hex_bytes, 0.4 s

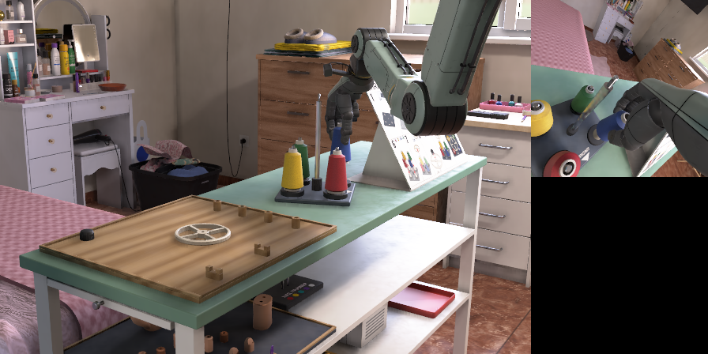R 189 320 1683, 1 100 0, -24 0 97, 35, tips 20 29 149, 31 82 150, 8 83 150, -13 52 68. Base. Camera 464, 0 25 97, 100 -1 0

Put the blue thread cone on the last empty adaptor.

8017FF886800800800D3E800800800800800800800800800800800800800800800
